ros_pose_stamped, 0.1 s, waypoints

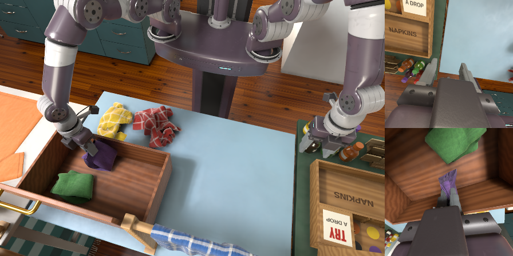R 529 -310 928, 3 14 -99, -21 -97 -14, 10. L 394 386 1055, 1 0 -100, 0 -100 0, 56. Base. Camera 802 122 1657, -53 -14 -84, -27 96 1
right_pose: {position: {x: 0.5285, y: -0.3104, z: 0.9279}, orientation: {x: -0.992, y: 0.105, z: -0.006, w: 0.071}}
right_gripper: {position: 0.0102}
left_pose: {position: {x: 0.3944, y: 0.3865, z: 1.0545}, orientation: {x: -1.000, y: -0.002, z: -0.004, w: 0.002}}
left_gripper: {position: 0.0565}
base: {forward: 0.0000, left: 0.0000, turn_left: 0.000}

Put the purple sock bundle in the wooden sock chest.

right_pose: {position: {x: 0.5256, y: -0.3395, z: 0.8980}, orientation: {x: -0.992, y: 0.105, z: -0.007, w: 0.070}}
right_gripper: {position: 0.0075}
left_pose: {position: {x: 0.3946, y: 0.3862, z: 1.0545}, orientation: {x: -1.000, y: 0.002, z: -0.004, w: 0.003}}
base: {forward: 0.0000, left: 0.0002, turn_left: 0.000}
